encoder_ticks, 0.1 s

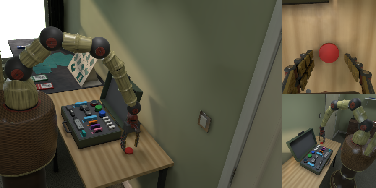R joints 22 45 44 65 0 25 -105, 588 -223 50, 0 0 -100, 99 -11 0, 76. Torso joints 440. Base. Camera -272 -1371 1209, 54 69 -48, 82 -57 10
2297,2564,2550,2793,2049,2332,849,76,440,0,0,2048

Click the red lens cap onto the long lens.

2295,2564,2550,2793,2048,2332,851,76,440,0,0,2048
